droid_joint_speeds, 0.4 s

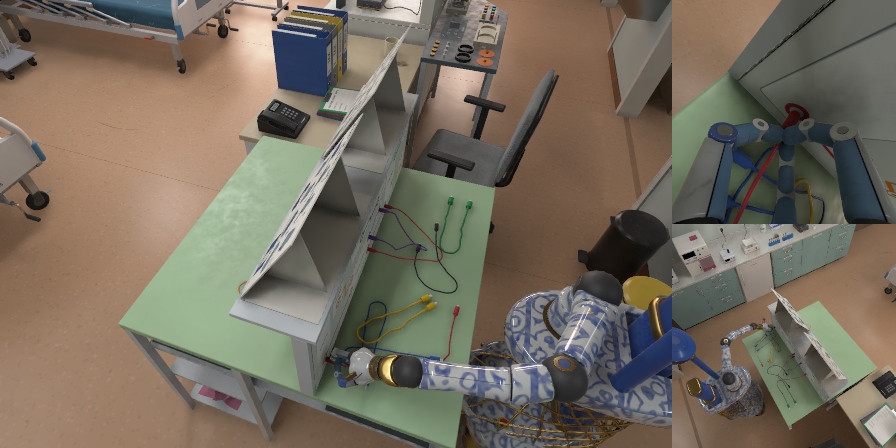R joints 105 -77 109 74 50 29 91, 680 340 62, 75 -13 -65, 16 -92 36, 0, tips 0 -8 132, 6 3 129, -6 7 134. Torso joints 467. Base. Camera 528 788 1185, 21 -62 -75, -95 -32 0

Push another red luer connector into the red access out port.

[0.09, 0.03, 0.09, -0.10, -0.17, -0.02, 0.11, 0.99, 0.000, 0.000, 0.000, 0.000, 0.000, 0.000, 0.000, 0.000, 0.000, 0.002, 0.000, 0.000, 0.000]
